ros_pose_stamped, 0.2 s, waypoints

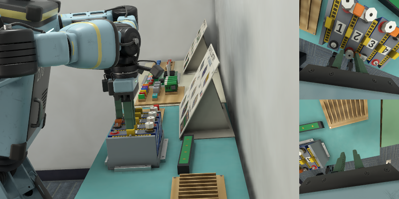R 376 -330 208, 0 -2 -100, -10 -99 2, 24. L 322 15 136, 0 0 -100, 11 -99 0, 33. Base. Camera 440 -1474 572, -1 97 -26, 100 -1 -9
right_pose: {position: {x: 0.3756, y: -0.3303, z: 0.2075}, orientation: {x: 0.999, y: -0.051, z: 0.002, w: 0.009}}
right_gripper: {position: 0.0242}
left_pose: {position: {x: 0.3223, y: 0.0152, z: 0.1362}, orientation: {x: -0.999, y: -0.053, z: 0.002, w: 0.001}}
left_gripper: {position: 0.0332}
base: {forward: 0.0000, left: 0.0000, turn_left: 0.000}

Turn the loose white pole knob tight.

left_pose: {position: {x: 0.3226, y: 0.0149, z: 0.1362}, orientation: {x: -0.955, y: -0.296, z: 0.002, w: 0.001}}
